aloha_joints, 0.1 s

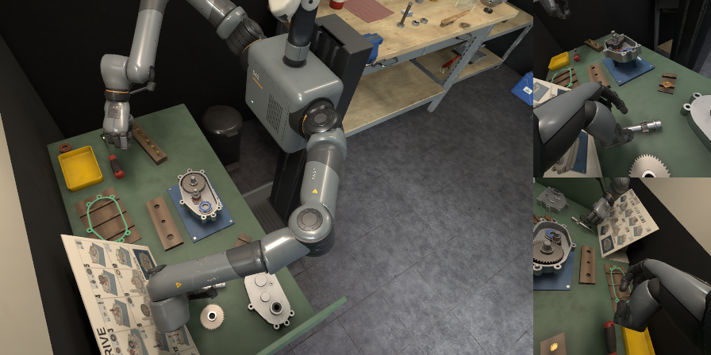R joints 123 79 -125 124 111 -26 -2, 535 -135 1014, 1 0 -100, 58 81 0, 7, tips 17 30 108, 25 63 109, 6 44 75, -13 40 66. L joints 71 68 -84 74 133 -83 -77, 519 321 876, -33 12 -94, 11 99 9, 17, tips 17 -23 124, 26 -70 125, 6 -44 75, -13 -40 67. Torso joints 640. Base. Camera 578 600 1807, -37 -44 -82, -85 52 10
[1.244, 1.180, -1.465, 1.296, 2.323, -1.457, -1.343, 0.18, 0.017, -0.023, 0.124, 0.026, -0.070, 0.125, 0.006, -0.044, 0.075, -0.013, -0.040, 0.067, 2.139, 1.372, -2.175, 2.167, 1.930, -0.455, -0.027, 0.07, 0.017, 0.030, 0.108, 0.025, 0.063, 0.109, 0.006, 0.044, 0.075, -0.013, 0.040, 0.066, 0.640, 0.000, 0.000, 0.000]

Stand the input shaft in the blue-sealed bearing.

[1.240, 1.172, -1.465, 1.288, 2.320, -1.454, -1.346, 0.18, 0.017, -0.023, 0.123, 0.026, -0.070, 0.125, 0.006, -0.044, 0.074, -0.013, -0.040, 0.066, 2.137, 1.372, -2.174, 2.166, 1.931, -0.455, -0.029, 0.07, 0.017, 0.030, 0.108, 0.026, 0.063, 0.109, 0.006, 0.044, 0.075, -0.013, 0.040, 0.066, 0.640, 0.000, 0.000, 0.000]
